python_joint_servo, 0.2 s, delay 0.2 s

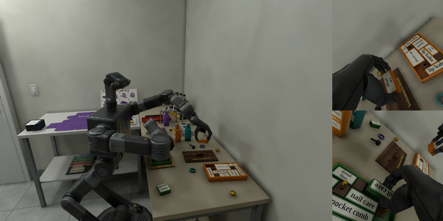R joints 93 10 -92 124 51 -93 96, 346 67 76, 0 0 -100, 95 30 0, 24, tips 15 26 124, 23 66 125, 7 65 125, -10 42 56, -22 42 51. L joints 111 19 -99 86 70 -81 81, 579 47 180, 0 0 -100, -98 -20 0, 53, tips 15 -13 124, 24 -81 125, 6 -81 125, -10 -43 56, -22 -42 51. Torso joints 268. Base. Camera 476 -1008 719, -11 94 -32, 99 12 0
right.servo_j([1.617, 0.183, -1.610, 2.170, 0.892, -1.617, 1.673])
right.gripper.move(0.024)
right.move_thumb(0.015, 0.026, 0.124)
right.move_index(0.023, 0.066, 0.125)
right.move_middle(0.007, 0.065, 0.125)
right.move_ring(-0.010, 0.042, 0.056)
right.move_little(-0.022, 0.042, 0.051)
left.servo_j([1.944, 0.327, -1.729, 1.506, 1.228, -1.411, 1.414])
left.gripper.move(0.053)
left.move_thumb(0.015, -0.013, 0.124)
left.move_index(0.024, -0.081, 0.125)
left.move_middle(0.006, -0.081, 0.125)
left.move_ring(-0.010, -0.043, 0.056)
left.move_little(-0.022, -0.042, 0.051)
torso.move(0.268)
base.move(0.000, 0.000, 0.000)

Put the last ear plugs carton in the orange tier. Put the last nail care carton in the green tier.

right.servo_j([1.592, 0.183, -1.642, 2.170, 0.850, -1.606, 1.684])
right.gripper.move(0.009)
right.move_thumb(0.016, 0.037, 0.121)
right.move_index(0.023, 0.061, 0.124)
right.move_middle(0.006, 0.060, 0.123)
right.move_ring(-0.010, 0.043, 0.056)
right.move_little(-0.021, 0.042, 0.051)
left.gripper.move(0.039)
left.move_thumb(0.016, -0.024, 0.123)
left.move_index(0.023, -0.075, 0.125)
left.move_middle(0.005, -0.074, 0.124)
left.move_ring(-0.011, -0.043, 0.056)
left.move_little(-0.021, -0.041, 0.051)
